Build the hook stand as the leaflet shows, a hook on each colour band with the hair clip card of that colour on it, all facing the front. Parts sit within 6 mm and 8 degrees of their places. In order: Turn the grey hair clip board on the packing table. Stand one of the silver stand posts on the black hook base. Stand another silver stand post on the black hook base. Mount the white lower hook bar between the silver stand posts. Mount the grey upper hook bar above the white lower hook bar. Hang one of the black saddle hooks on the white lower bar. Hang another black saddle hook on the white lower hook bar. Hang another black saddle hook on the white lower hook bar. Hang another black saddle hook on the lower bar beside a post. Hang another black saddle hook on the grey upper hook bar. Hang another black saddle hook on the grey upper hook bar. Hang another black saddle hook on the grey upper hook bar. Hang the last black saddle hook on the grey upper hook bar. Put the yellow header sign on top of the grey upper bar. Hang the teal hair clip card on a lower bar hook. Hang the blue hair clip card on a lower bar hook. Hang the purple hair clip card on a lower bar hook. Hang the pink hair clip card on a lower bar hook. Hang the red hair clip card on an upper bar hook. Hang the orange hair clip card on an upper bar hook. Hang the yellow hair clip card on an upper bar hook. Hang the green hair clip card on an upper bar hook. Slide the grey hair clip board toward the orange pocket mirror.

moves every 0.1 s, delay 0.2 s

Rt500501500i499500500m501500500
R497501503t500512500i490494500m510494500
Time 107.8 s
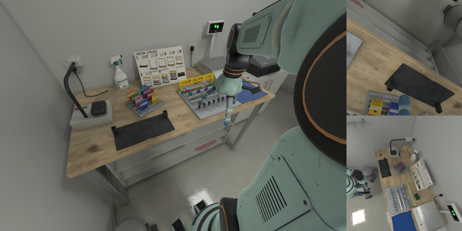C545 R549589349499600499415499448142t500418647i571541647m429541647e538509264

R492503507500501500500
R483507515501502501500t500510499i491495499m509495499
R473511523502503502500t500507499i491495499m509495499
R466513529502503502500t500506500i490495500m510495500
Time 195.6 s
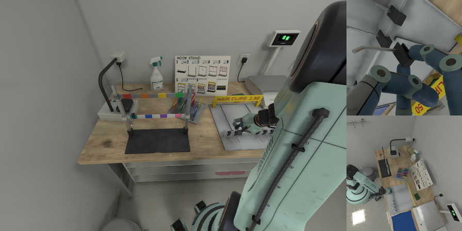C545 R586632361488587548496452588024t500529602i514507648m486507648e554514288

R451488498489497502500
R449486496491498500500
R449485494493498499500
R451484491496499498500
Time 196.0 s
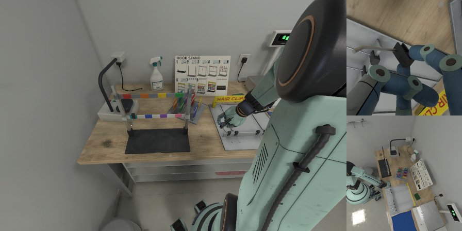C545 R561626359484594529492469595024t500529602i514507648m486507648e543511280

R451483490497500496500
R450482489497500495500
R452483490497500495500
R451483490498500495500
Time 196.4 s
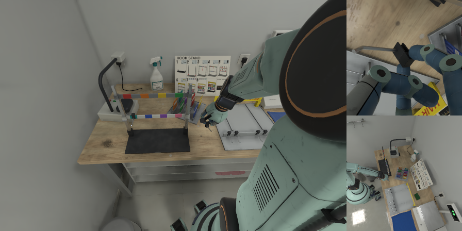C545 R542620356489596524490475596024t500529602i514507648m486507648e539510271

R451483490498500495500
R452484491498500495500
R451485493499500496500
R451488497502501498500
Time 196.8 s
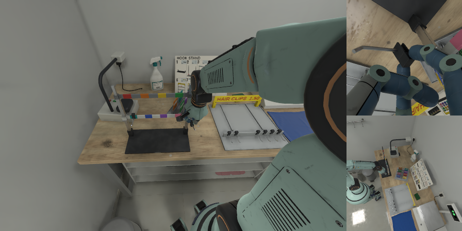C545 R521612351499598521487479597024t500529602i514507648m486507648e540509263

R452490502505501500500
R452493507508502501500
R453495511511502502500
R453497515514502504500
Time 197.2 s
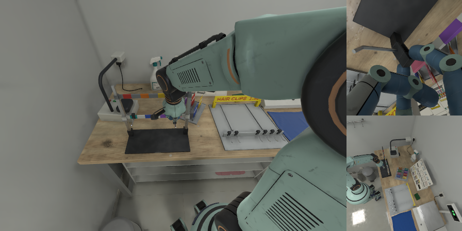C545 R500607351503596527487474596024t500529602i514507648m486507648e540509266

R454499518516503505500
R459500518515503505500
R465500515512502505500
R476501510509501504500
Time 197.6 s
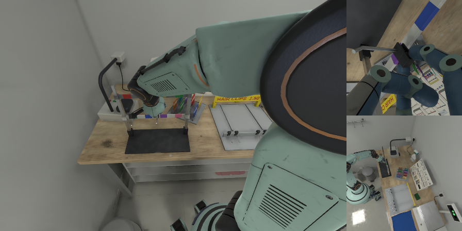C545 R477606359500587549494452587024t500529602i514507648m486507648e533511274

R485500507506500502500
R494500503503500501500
hold
hold
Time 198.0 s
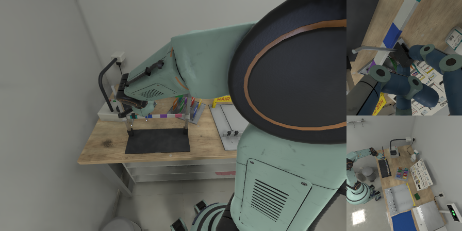C545 R469605362498583556496444583024t500529602i514507648m486507648e530512277

hold
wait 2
R501500501
hold
hold
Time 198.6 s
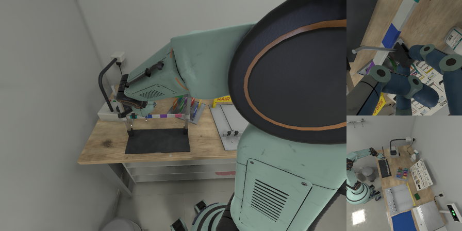C545 R469606362498582557497443582024t500529602i514507648m486507648e530512277

hold
R500501499
R500502499
R500502499501499499500
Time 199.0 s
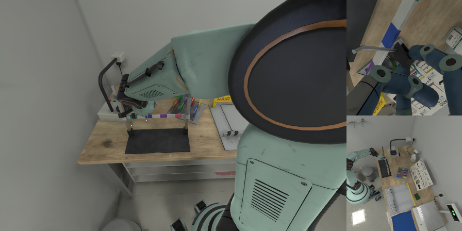C545 R470606362498582557497443582024t500529602i514507648m486507648e530512277

R500504499501498499500
R499506499501498499500
R500508500
R500511500
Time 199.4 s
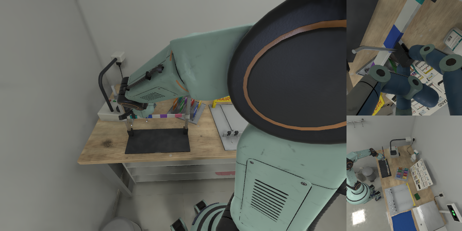C545 R470607362497582558494442581024t500529602i514507648m486507648e529512277

R500513500
R500510500
R500506500
hold
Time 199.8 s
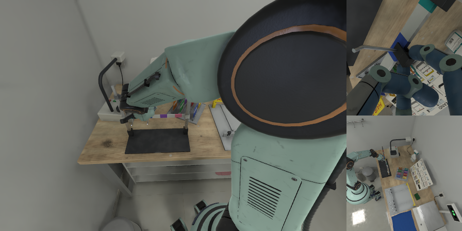C545 R470612362498582558494442581024t500529602i514507648m486507648e528513278

hold
hold
hold
hold
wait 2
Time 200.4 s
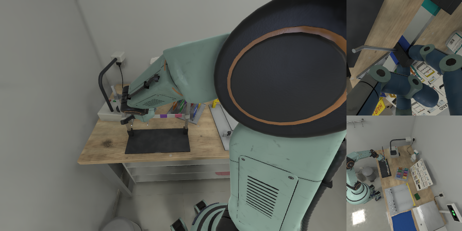C545 R470613362498582558494442581024t500529602i514507648m486507648e527513279

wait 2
Ri503502500m497502500
hold
Ri503502500
Ri503502500m497502500
hold
Ri503502499m497502499
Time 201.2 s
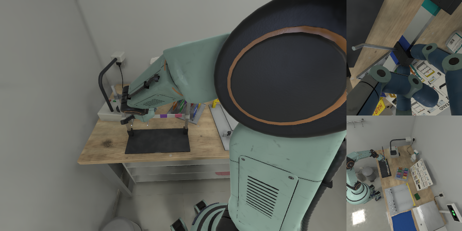C545 R470613362498582558494442581029t500529602i517509648m483509648e527513279

Ri502502499m497502499
Rm498502499
Ri500501499
hold
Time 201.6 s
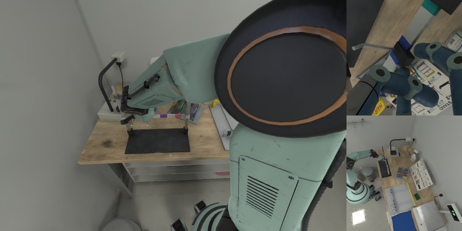C545 R470613362498582558494442581033t500529602i520511647m480510647e527513279

hold
R500497498
R500493496
R501488493
R504485491499500500500
R515490490497499500500
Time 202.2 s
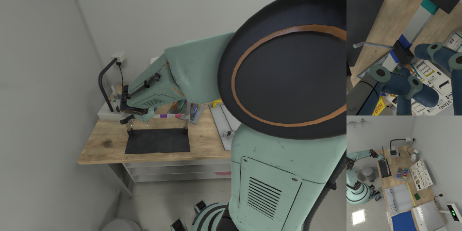C545 R470611361498582558494442581034t500529602i519511647m480511647e528513278

R527496491494499500500
R539503493491500500500
R546510494489500500500
R549512494488499500500
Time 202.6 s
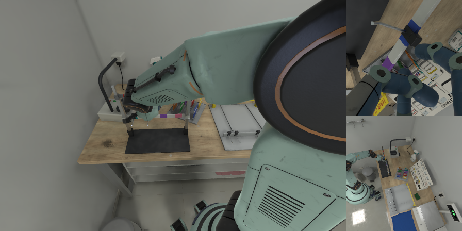C545 R476607357497584554493446584034t500529602i519511647m480511647e535510273

R550512494488499500500
R550512494488499500500
R551512494488499500500
R550513494488499500500
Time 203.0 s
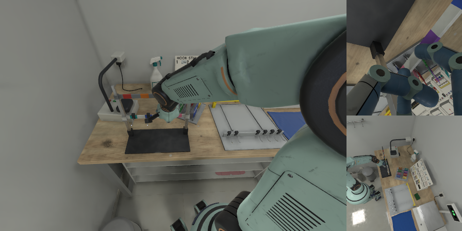C545 R500613354495593537493463593034t500529602i519511647m480511647e541509265

R550513495488499500500
R551513495489499499500
R551513495491500499500
R550512496494500499500
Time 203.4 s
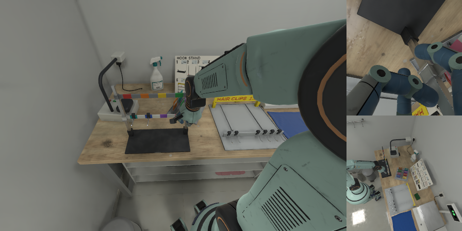C545 R520617351493597522492478597034t500529602i519511647m480511647e540509265

R551512498496500499500
R552512500500500499500
R551512503504500498500
R551511503507501498500
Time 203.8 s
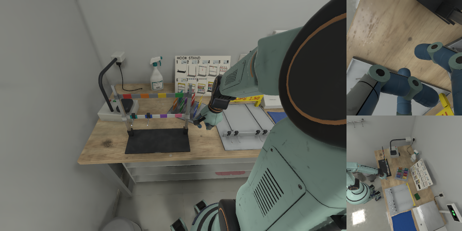C545 R545623349492599512492487599034t500529602i519511647m480511647e539510272

R551511504509502498500
R552511505510502498500
R551512505510501499500
R551512505510501499500
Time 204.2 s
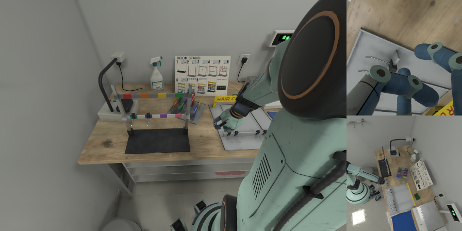C545 R568628351493597524494476597034t500529602i519511647m480511647e543511278

R551511505510501498500
R552511506511502498500
R552512506511502499500
R551512506511501499500
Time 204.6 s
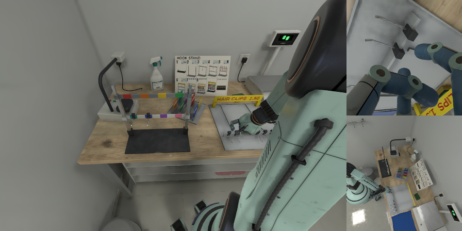C545 R587632354494593537495463593034t500529602i519511647m480511647e550512284

R550511505510501498500
R545510505509501498500
R537509505508501499500
R526506504506501500500
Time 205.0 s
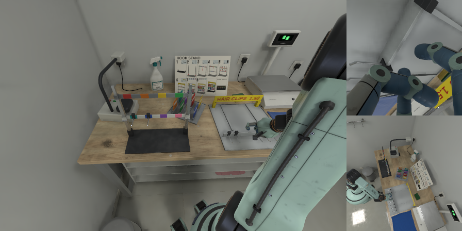C545 R610637356496586551497449586034t500529602i519511647m480511647e565517292

R515503502504501500500
R507501501
R501501500
hold
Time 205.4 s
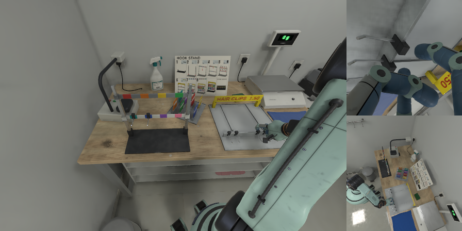C545 R622640358497581559499441581034t500529602i519511647m480511647e575521295

hold
R500502501
R500506503
R500511505
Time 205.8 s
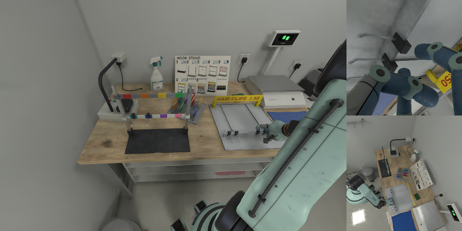C545 R623640358497580559499441580034t500529602i519511647m480511647e576522295

R499513505
R499512504501500500500
R500508503
hold
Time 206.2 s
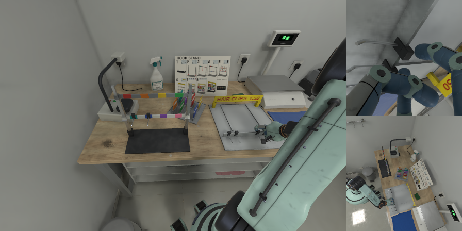C545 R623645360497580559498441580034t500529602i519511647m480511647e578524298

hold
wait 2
Ri497498501m503498501
hold
hold
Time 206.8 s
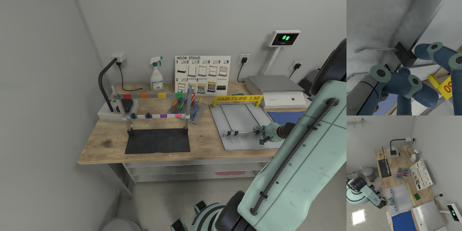C545 R623646361497580560498440580034t500529602i519511647m480511647e579525299

Ri497498500m503498500
Ri497498500m504498500
Ri496498500m504498500
Ri496498499m505498499
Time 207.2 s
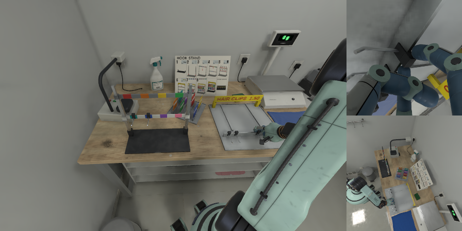C545 R623646360497580560498440580029t500529602i516509648m483509648e579525299

Ri496497499m505497499
Ri495497499m506497498
Rm507497497
Ri494498498m508497497
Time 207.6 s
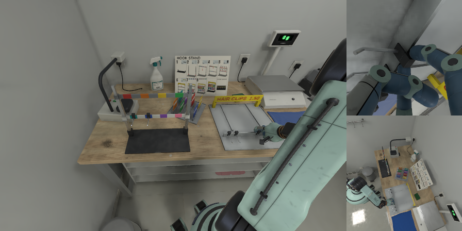C545 R623646361497580560498440580025t500529602i515508648m486508648e579525299

Ri492497497
Ri492498497
hold
R500497500
R500493500
R500485500
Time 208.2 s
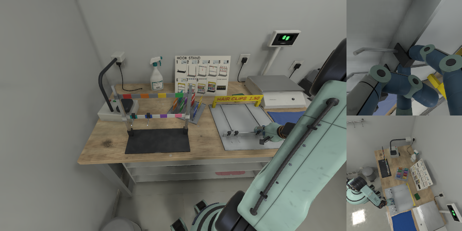C545 R623646361497580560498440580025t500529602i514508648m486508648e579525299

R498480500
R491478500498500500500
R482480499497499500500
R469483498495499501500
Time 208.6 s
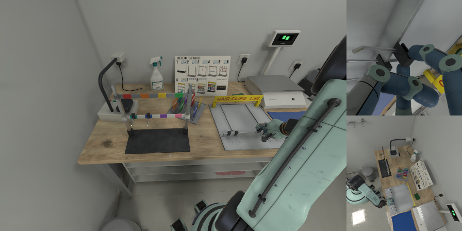C545 R622639361497580560499440580024t500529602i514507648m486506648e575522296

R458486498492499502500
R451487497491499502500
R449488497491499501500
R449489497491499501500
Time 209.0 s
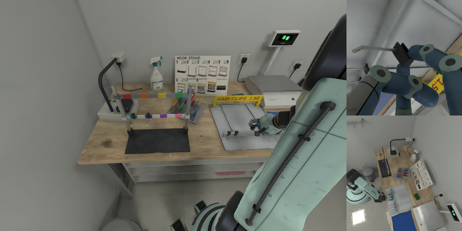C545 R607632360495585552498448585024t500529602i514507648m486506648e563516291

R449489497491499502500
R450489497491499502500
R449489496490499502500
R449489496490499502500
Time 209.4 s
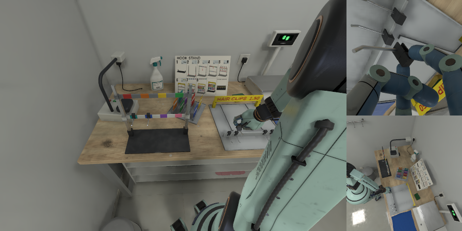C545 R584627358494591540498460591024t500529602i514507648m486506648e548512282

R450488497491499502500
R449487496493499501500
R449487495495499499500
R449486495497499498500
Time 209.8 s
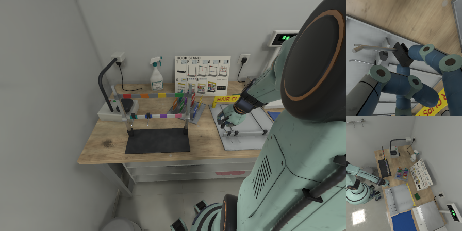C545 R562622356492596527497472596024t500529602i514507648m486506648e541510274

R450485494499498497500
R449485493501498496500
R450485493504498495500
R450485496506498495500
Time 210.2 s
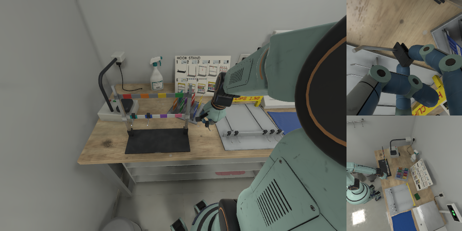C545 R540615353497597524494475597024t500529602i514507648m486506648e539509264

R451486499507499496500
R452488504508500498500
R451491509509500501500
R452494513511500504500
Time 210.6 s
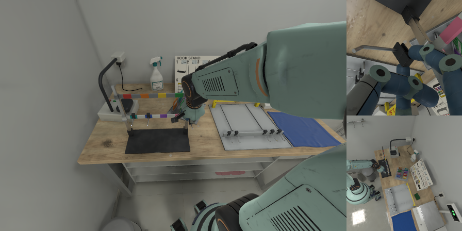C545 R518609352505594534490467594024t500529602i514507648m486506648e542508258

R454495517512501505500
R459497517511502506500
R466499516509501506500
R477499512507500505500
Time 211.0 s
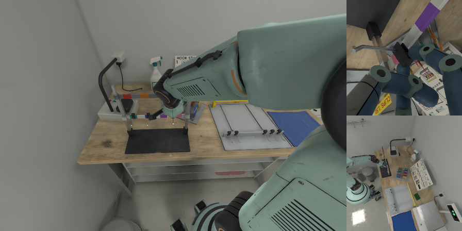C545 R498606358502587549493452587024t500529602i514507648m486506648e542509264

R486499507505500503500
R494500503
hold
hold
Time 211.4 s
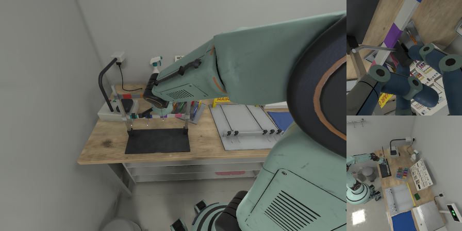C545 R488605363498583556496444583024t500529602i514507648m486506648e538509269

hold
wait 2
R500501500
R500501500501500500500
R500502499501499499500
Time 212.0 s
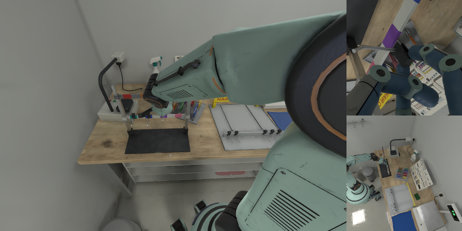C545 R488605363498583556496444582024t500529602i514507648m486506648e538509269

R500504499502498498500
R500506500502498498500
R499508500
R499511499500499499500
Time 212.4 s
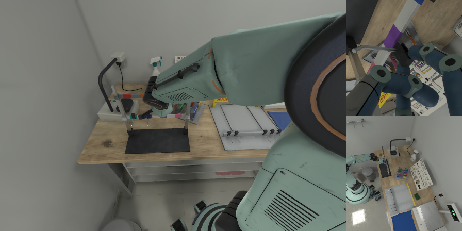C545 R488607363498581558494442581024t500529602i514507648m486506648e538510270

R500512499
R500510500
R500506500
hold
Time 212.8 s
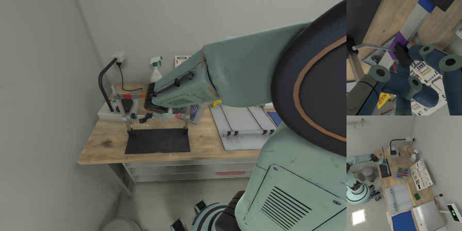C545 R488611362498581558492442581024t500529602i514507648m486506648e536510271

hold
hold
Ri500501499m500501499
Ri503502500m497502500
